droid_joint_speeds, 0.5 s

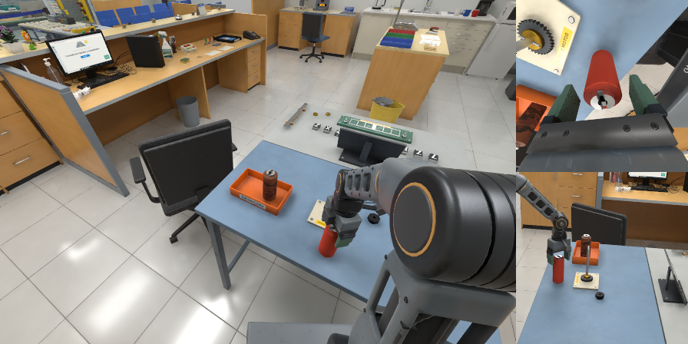R joints 9 8 127 0 45 -112, 398 -51 127, 0 1 -100, -97 -22 0, 80. Torso joints 479. Base. Camera 23 168 694, 74 1 -67, 2 -100 0

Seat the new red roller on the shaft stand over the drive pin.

[0.00, 0.04, 0.01, 0.00, -0.06, 0.00, 0.58, 0.000, 0.000, 0.000, 0.000]
